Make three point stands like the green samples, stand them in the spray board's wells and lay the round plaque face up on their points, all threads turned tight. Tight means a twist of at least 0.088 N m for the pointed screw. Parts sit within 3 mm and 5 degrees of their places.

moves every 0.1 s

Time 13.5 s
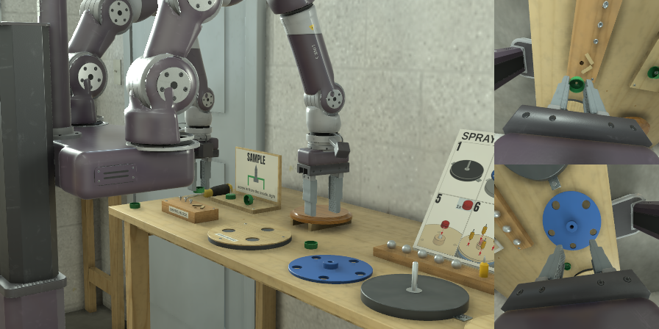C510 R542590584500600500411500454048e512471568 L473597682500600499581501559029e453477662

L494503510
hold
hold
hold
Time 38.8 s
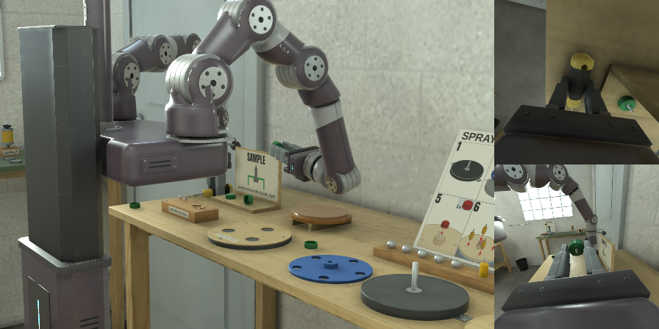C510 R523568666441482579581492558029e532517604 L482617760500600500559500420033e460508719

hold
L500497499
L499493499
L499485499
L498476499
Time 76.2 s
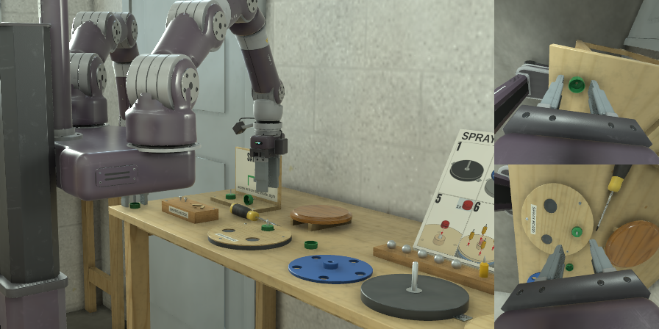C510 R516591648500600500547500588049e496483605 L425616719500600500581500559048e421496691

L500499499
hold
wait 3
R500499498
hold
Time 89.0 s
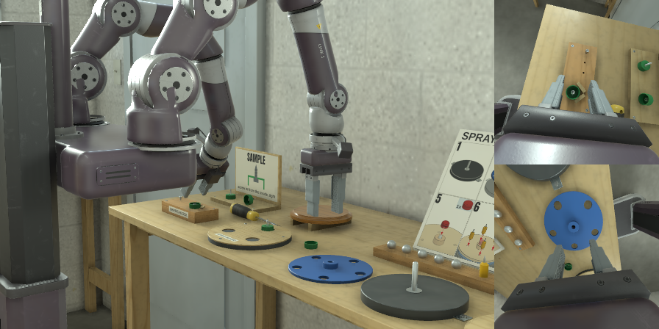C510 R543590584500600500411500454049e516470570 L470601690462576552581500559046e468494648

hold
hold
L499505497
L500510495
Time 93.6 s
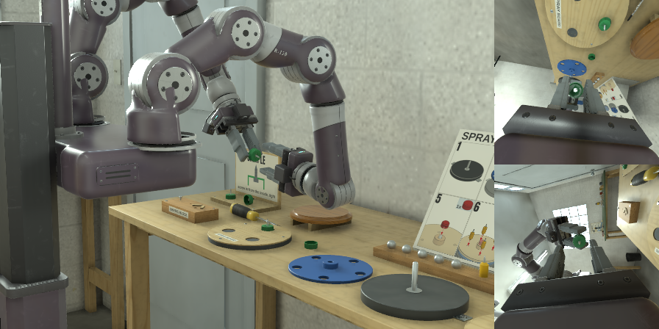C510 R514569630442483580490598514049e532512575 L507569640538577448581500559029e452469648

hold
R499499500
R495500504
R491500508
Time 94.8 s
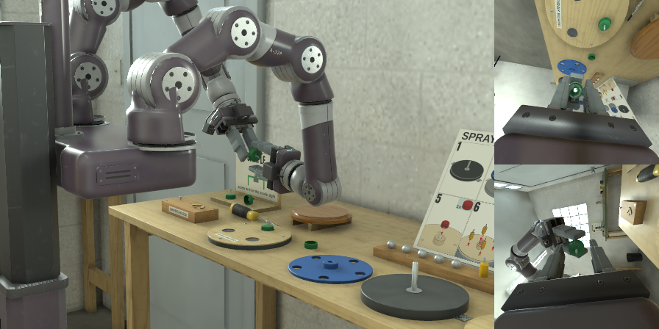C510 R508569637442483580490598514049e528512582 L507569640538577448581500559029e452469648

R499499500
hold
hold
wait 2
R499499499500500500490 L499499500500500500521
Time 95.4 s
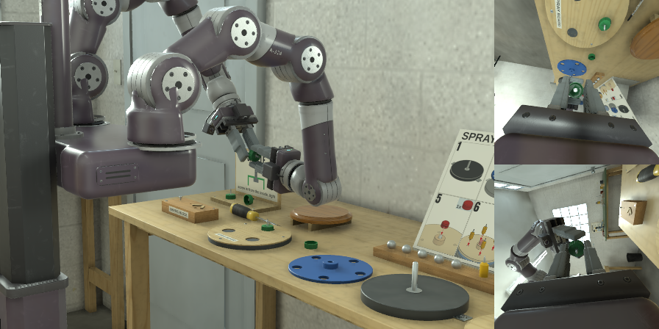C510 R508569638442483580490598514029e528512582 L507569640538577448581500559029e452469648

hold
hold
hold
L498499501
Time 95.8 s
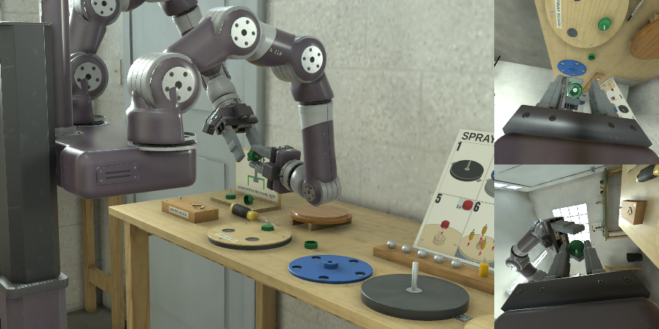C510 R508568637442483580490598514029e528512582 L507569640538577448581500559050e452469648

L495497504
L492497511501500501500
L490500519502500502500
L490508527506500504500
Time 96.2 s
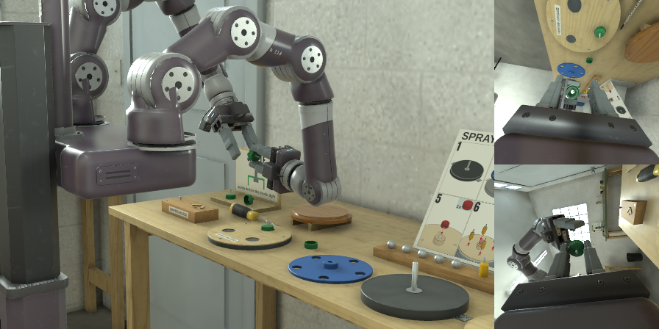C510 R508568637442483580490598514029e528512582 L504569646537579450581500559050e450469650

L493519536510500507500
R499500500507502491500 L497529542514500510500
R500500500519506474500 L500538546517500513500
R500499499528508462500 L502542549519500514500
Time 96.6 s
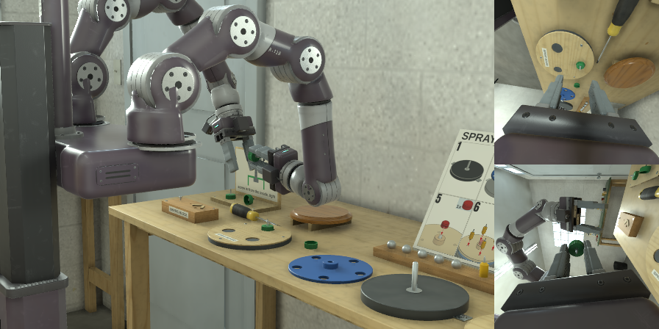C510 R508569638442483580515594531029e527512581 L503583665523592467581501559050e455475656

R499499499530509459500e500500499 L502544550520500514500e515517508
R499499499531509458500 L502542548520500514500
R499499499531508458500 L502537543518500513500
R499499499531508458500 L502530535515500510500
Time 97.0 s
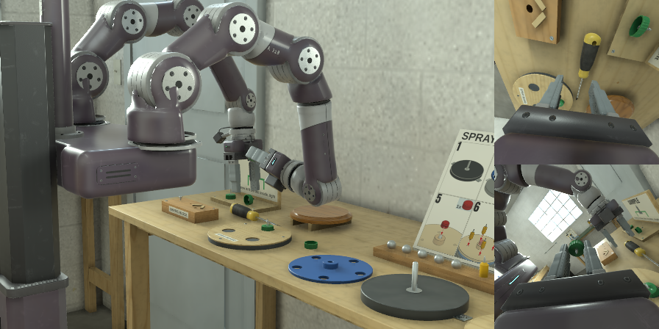C510 R508569638442483580567546559029e526512581 L504600684505600492581501559050e465489661

R499499499531509458500 L501520525511500506500
R498499499524507468500 L500511514507500504500
R499499499512503484500 L500504506
R499499499 L500500501502500500500
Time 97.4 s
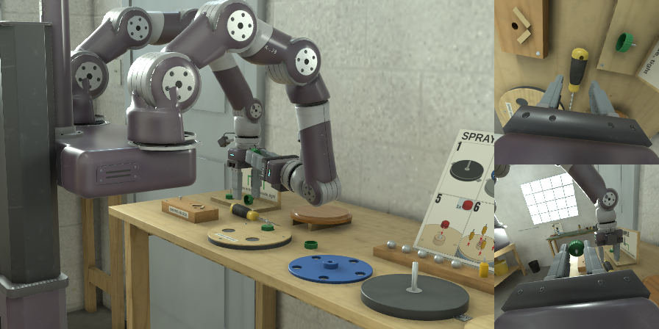C510 R508569638442483579580502559029e525513580 L505604690500600500581501559050e468495663

hold
R499499499500500500500
hold
hold
L499507499500499500500
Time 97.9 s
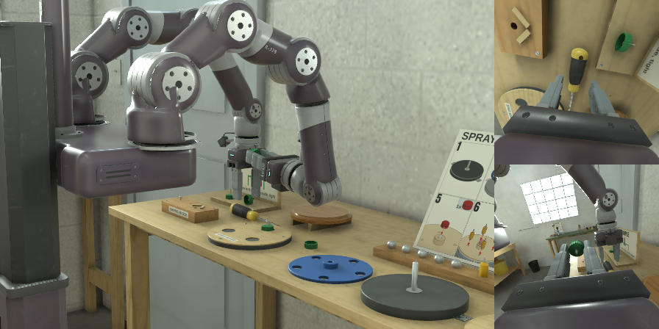C510 R508569637442483579580502559029e525513580 L505604690500600500581500559050e468495662

L498515499
L497522499
L498524499
L499521499
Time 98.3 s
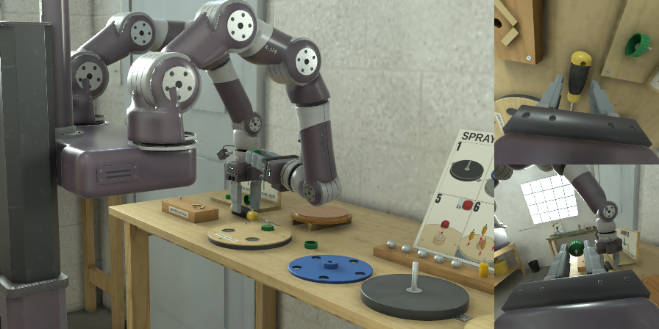C510 R508569638442483579580502559029e525513580 L505614690500600500580500560050e470501664

L499515499
L499507499
hold
hold
hold
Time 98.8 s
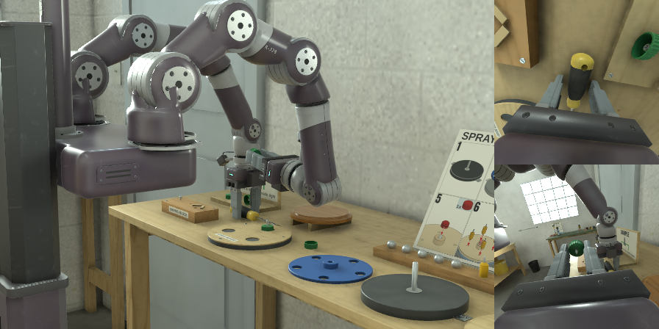C510 R508569637442483579580502559029e525513580 L505617690500600500580500560050e470505664

hold
L499499500500500500460
L499499500500500500460
L499499499500500500461
L499499499
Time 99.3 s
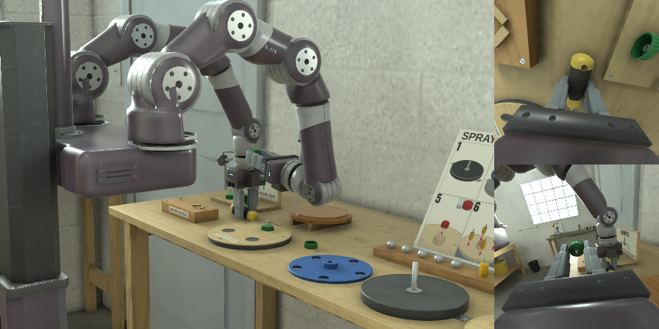C510 R508569638442483579580502559029e525513580 L505617690500600500580500560033e470505664

L499497499
L499492499
L498482499
L496470497501500500500
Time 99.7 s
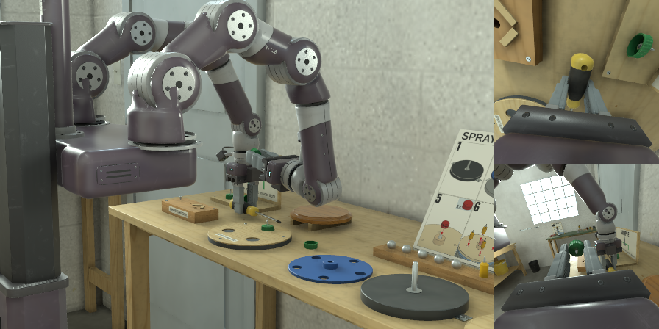C510 R508569638442483579580502559029e525513580 L504612690500600500580500560033e470502664

L491458493501500501500
L487448489502500502500
L482442486502500502500
L478441483502500502500
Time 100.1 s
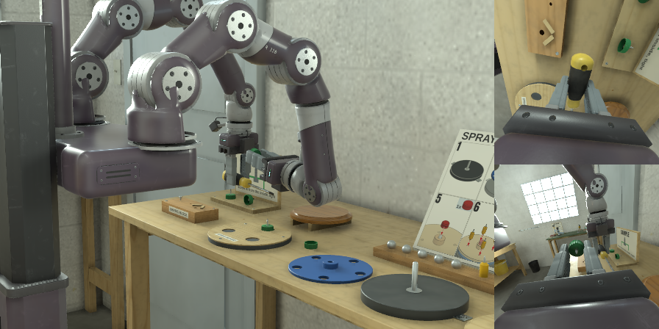C510 R508569637442483579580502560029e525513580 L498590685499600504580499560033e464483658

L475442480501501503500
R499499500 L474443480501501503500
L475444481502500503500
L477448482
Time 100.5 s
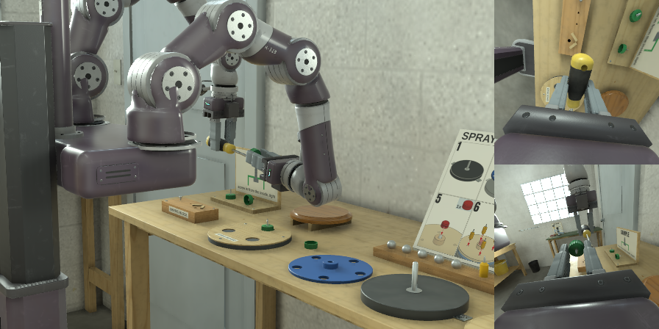C510 R508569638442483579580502560029e525513580 L488567677496600507581499559033e450464647

L482459485501500502500
L487471489
L492482494
L496492498500501501500
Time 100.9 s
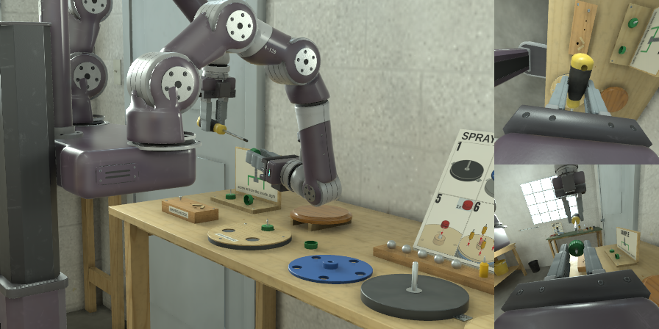C510 R508569638442483579580502559029e525513580 L483557673495600508581499559033e442456640

L498498499
hold
hold
L500504498500499500500
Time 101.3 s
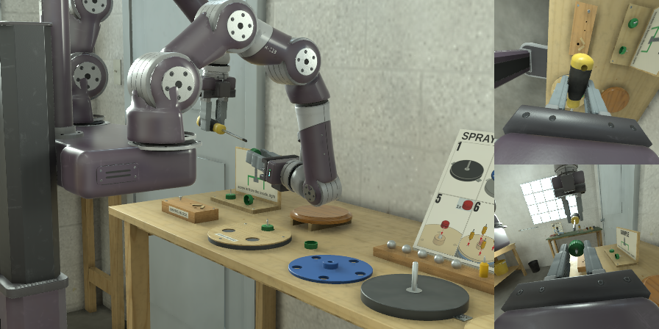C510 R508569638442483579580502559029e525513580 L483557673494600508581500559033e442455640

L501509496
L502513495
L503514493501500500500
L504509493
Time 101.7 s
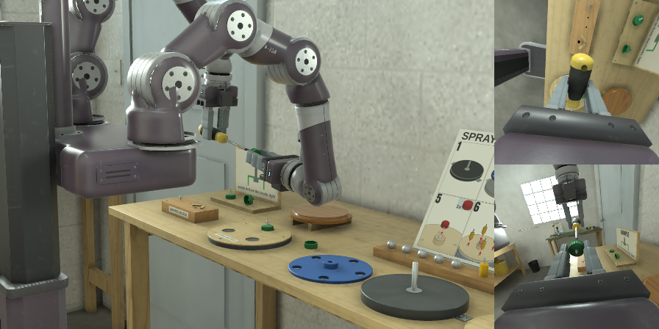C510 R508569638442483579580502559029e525513580 L484563671493599509580500559033e445458640

L503504492
hold
L500499498
hold
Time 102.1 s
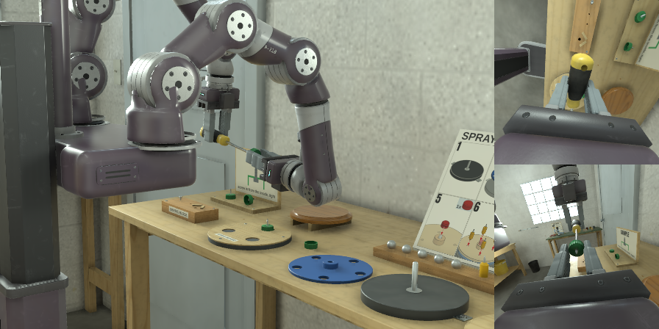C510 R508568638442483579580502559029e525513580 L485563669494599509581500559033e446458640

hold
L500500497
L502500495
L503500493
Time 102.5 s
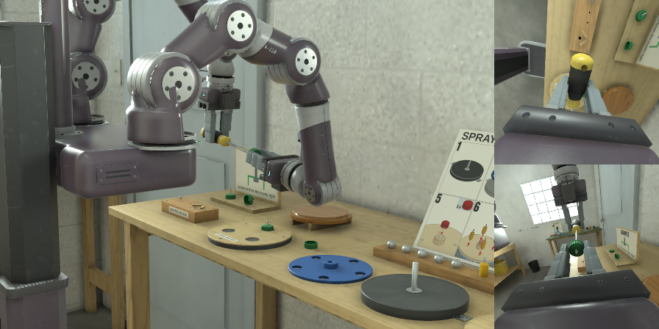C510 R508569638442483579580502559029e525513580 L486564668494599509580500559033e446458640

L503500494
L501500496
hold
hold
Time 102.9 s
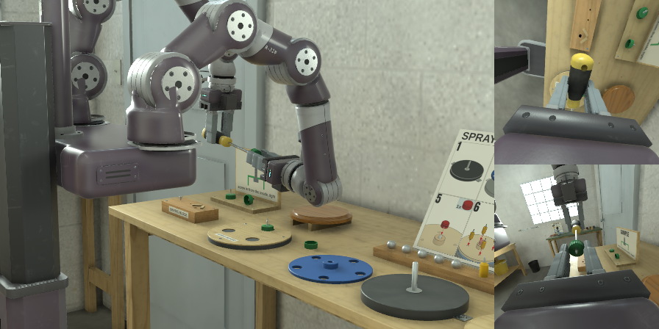C510 R508569637442483579580502559029e525513580 L487564667494599509580500560033e447458639

R498499501486496519500 L500499498
R498499501471492539500
R499499500465490548500 L501499498
R499499500464490548500
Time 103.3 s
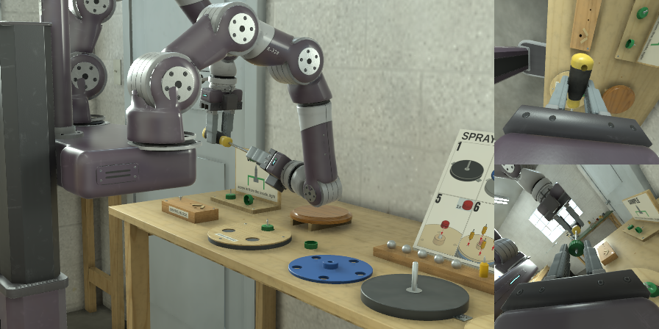C510 R508569637442483580555563554029e526513580 L487564667493599509580500560033e447459639

R498499501464490549500
R498498501464490549500
R498498501464489549500
R498498501464489549500
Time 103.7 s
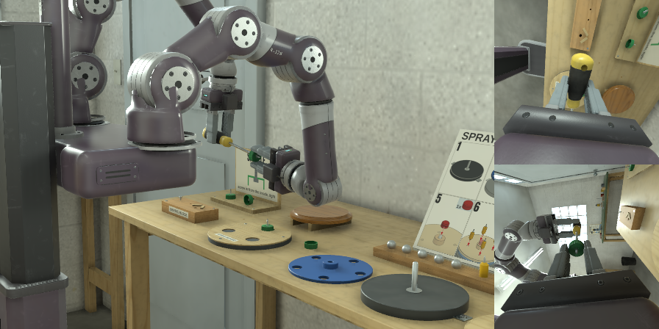C510 R508569637442483580488598513029e528512581 L487564667493599509580500560033e447459639

R498499501464489549500
R498499501464489549500
R498499500464489549500 L500499498
R498499500464490549500
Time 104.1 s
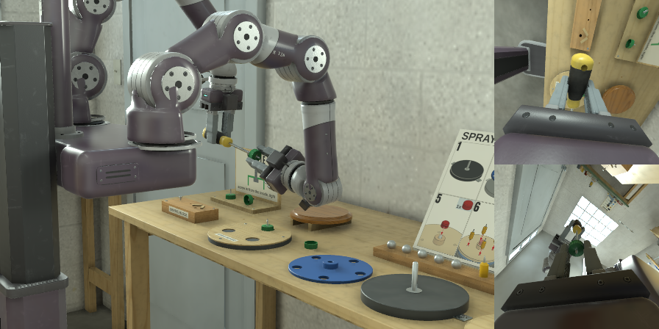C510 R508569637442483580430560462029e529512582 L487564667493599509580500560033e447459639

R498498501464490549500
R498499501464489549500
R498499501464489549500
R498499501464490549500
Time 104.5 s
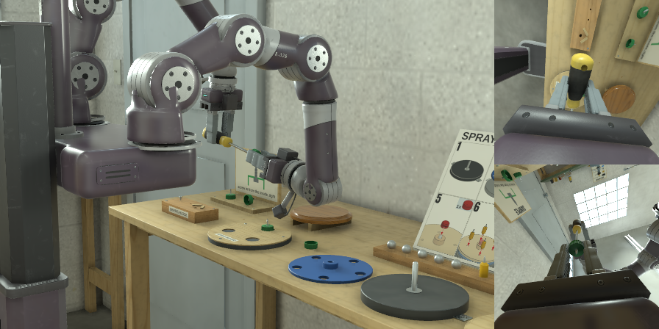C510 R508569637442483580424475439029e531511583 L487564667493599509580500559033e447459639

R498499501464490549500
R498498501464489549500 L500499498
R498498501464489549500
R498499501464490549500
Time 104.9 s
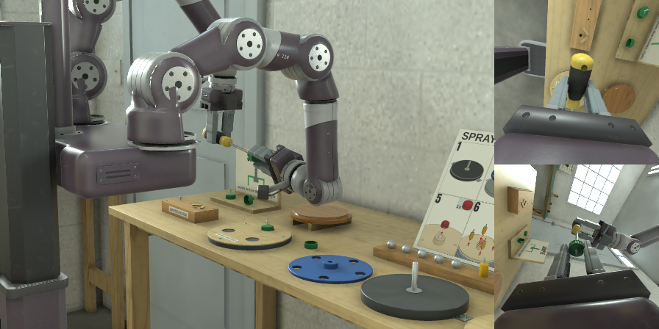C510 R508569637442483579476410463029e532511584 L487564667493599509581500559033e447459639

R498499501464490549500
R499499501467490545500 L500499499
R498499501479494529500 L497499503
R498499501494499509500 L494497506
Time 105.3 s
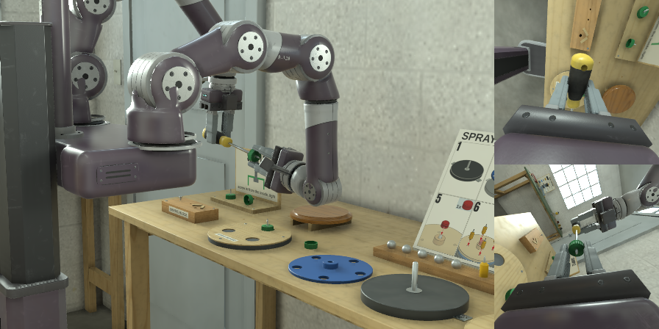C510 R508569638442482579528404499029e532511584 L486564667494599508581500559033e447459639

R499498500513504483500 L494495506
R500499498527508462500 L497494503
R499499499534510453500 L499496500
R499499499535510452500
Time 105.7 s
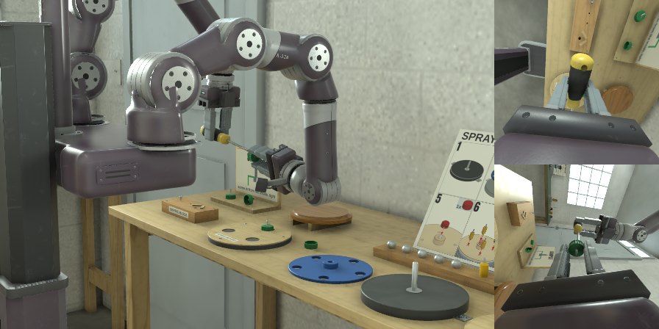C510 R508569638442483579474411462029e531511584 L485562669494599509581500559033e445458639

R500499499536510452500
R499499500536511451500
R499499500536511451500e501500501 Le501501500
R499499499535511452500
